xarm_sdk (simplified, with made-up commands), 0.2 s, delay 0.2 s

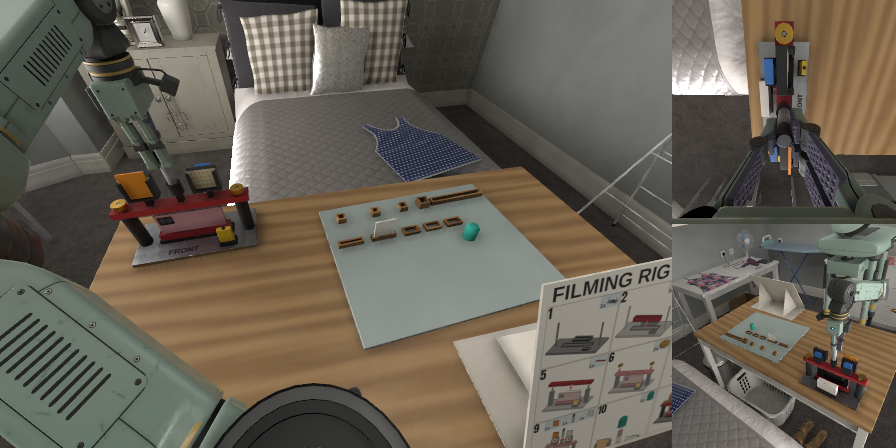R 768 225 235, 0 -1 -100, -100 -2 0, 16. Base. Head -12 46. Camera 235 -16 532, 68 -14 -72, -20 -98 0
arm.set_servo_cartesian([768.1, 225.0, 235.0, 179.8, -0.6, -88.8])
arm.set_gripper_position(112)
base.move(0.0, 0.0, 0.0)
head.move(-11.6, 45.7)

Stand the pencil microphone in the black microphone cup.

arm.set_servo_cartesian([767.2, 225.3, 220.6, 180.0, -1.0, -88.8])
arm.set_gripper_position(218)
base.move(0.0, -0.1, 0.0)
